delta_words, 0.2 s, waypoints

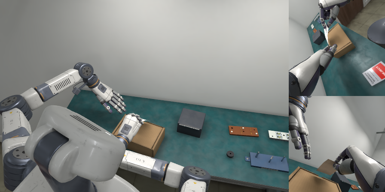R -59 853 722, 35 58 74, 30 -81 50, 0, tips 15 43 123, 17 53 125, 7 45 63, -10 42 56, -22 42 51. L -224 893 842, -14 98 12, -93 -17 33, 30, tips 55 -103 75, 27 -144 96, 4 -154 102, -18 -145 98, -40 -123 85. Camera 1028, -2 70 71, 100 3 0

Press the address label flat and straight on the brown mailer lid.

R right 1 down 18 tipaway 2 cw 3 tipleft 3 open 1t501509497i502488495m500500500r500500500l501499500 L right 18 down 5 near 8 tipaway 0 open 1t500500500i500500499m500500500r500500499l500500500
